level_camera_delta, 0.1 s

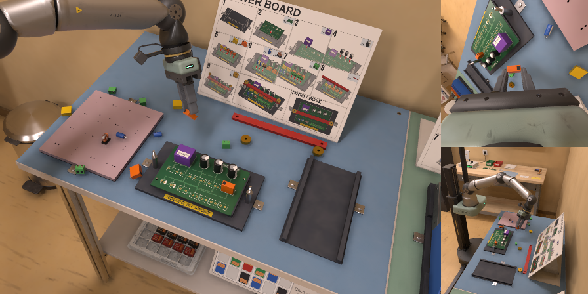R -37 666 694, 24 87 -44, -43 50 75, 28. Base. Camera 760, 4 76 65, 100 -6 0

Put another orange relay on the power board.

R514500442491483530472
